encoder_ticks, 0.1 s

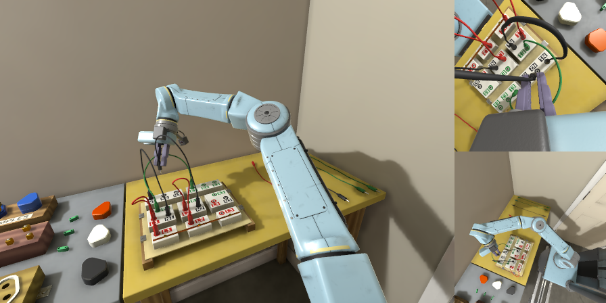R joints 19 57 75 62 -66 128 -146, 577 168 157, -47 32 -82, 57 82 -1, 10. Torso joints 349. Camera 0 198 426, 84 -35 -41, -39 -92 -4
2260,2701,2901,2748,1296,3505,382,10,349

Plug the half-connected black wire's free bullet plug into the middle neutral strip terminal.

2281,2745,2926,2812,1308,3411,450,1,349
